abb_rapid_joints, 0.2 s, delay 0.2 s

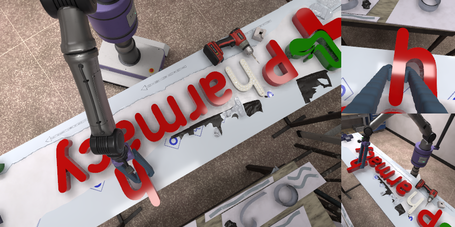R joints 65 47 80 13 33 -29, 477 -853 1013, 26 -27 -93, -72 -69 0, 37. Torso joints 244. Camera 574 -728 2131, -5 17 -98, 96 27 0
MoveAbsJ [65.4,46.8,80.3,13.1,32.8,-28.7], vmax, fine, tool0;
g_MoveTo 37.2;
Set_torso [243.7];

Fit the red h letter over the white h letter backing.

MoveAbsJ [60.2,41.1,87.2,9.9,30.9,-21.4], vmax, fine, tool0;
g_MoveTo 0.0;
